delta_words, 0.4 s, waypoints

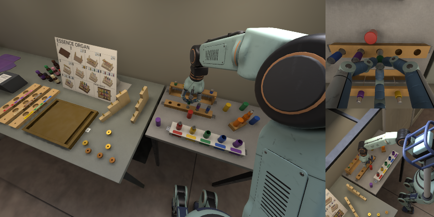R 145 498 423, 0 100 0, -67 0 74, 12, tips 0 -13 146, 12 7 146, -13 7 146. Base. Camera 592, 0 81 59, 100 0 0

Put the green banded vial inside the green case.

R right 16 up 56 near 42 close 12t500511495i486493492m514493492 B500500500
